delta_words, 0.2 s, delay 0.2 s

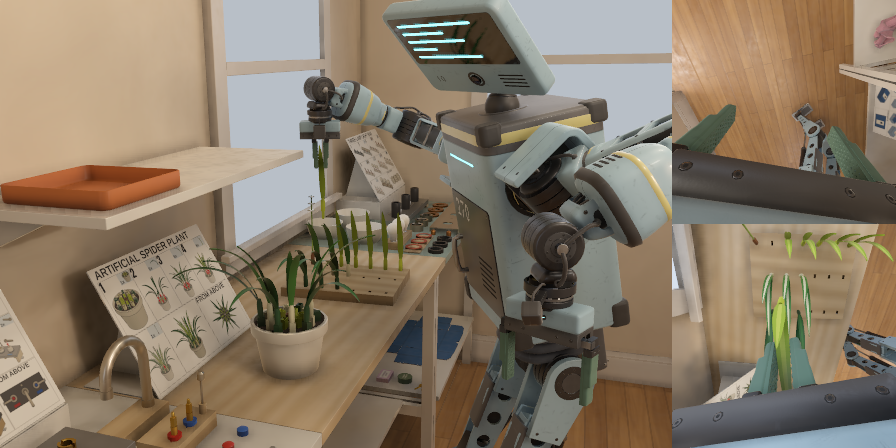R -47 298 1898, 0 100 4, 100 0 -3, 15. L 292 459 885, 1 100 -2, -71 2 71, 110. Base. Camera 686, 0 24 97, 100 2 0

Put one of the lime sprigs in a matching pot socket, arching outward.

R left 1 up 24 near 110 tipnear 1 ccw 2 close 7 L right 0 tipaway 0 B500500500
